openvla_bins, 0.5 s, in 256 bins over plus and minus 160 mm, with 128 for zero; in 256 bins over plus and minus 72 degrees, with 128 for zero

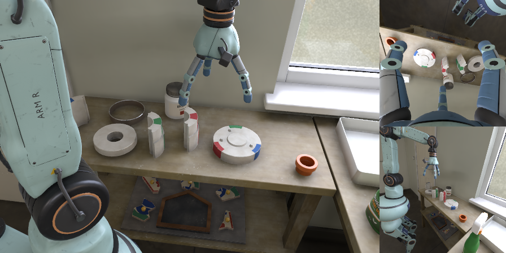R 51 -86 671, -2 78 62, -92 -27 30, 142, tips 0 -82 147, 71 41 147, -71 41 147. Base. Camera 693, 3 -78 -62

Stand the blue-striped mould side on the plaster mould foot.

100 126 148 128 128 128 219 128 139 128 119 123 128 137 123 128 128 128 128
